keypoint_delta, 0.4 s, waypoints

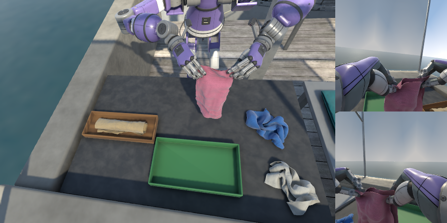R 80 512 485, 62 70 -37, -6 -42 -90, 0, tips 14 40 125, 20 51 126, 4 50 125, -12 47 122. L 189 513 478, -76 61 -23, 6 42 90, 0, tips 14 -39 125, 23 -50 126, 5 -50 126, -13 -47 121. Base. Camera 1647, -9 85 52, 99 11 0

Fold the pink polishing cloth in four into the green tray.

R500500500t504529487i499482492m500492496r500501500 L500500500t505471487i496518492m501508495r500499500 B505497499
